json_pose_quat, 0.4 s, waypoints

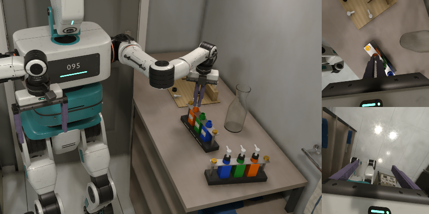R 332 -168 257, 0 0 -100, 0 -100 0, 128. L 241 518 132, 0 0 -100, 57 82 0, 8. Base. Camera 1310 -381 1088, -67 45 -58, 49 87 10
{"right": {"position": [0.332, -0.168, 0.257], "rotation": [0.000, -1.000, 0.000, 0.000], "gripper": 0.128}, "left": {"position": [0.241, 0.518, 0.132], "rotation": [0.003, 0.299, 0.954, -0.001], "gripper": 0.008}, "base": [0.000, 0.000, 0.000]}

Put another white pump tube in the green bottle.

{"right": {"position": [0.333, -0.168, 0.257]}, "left": {"position": [0.241, 0.518, 0.134], "gripper": 0.018}}
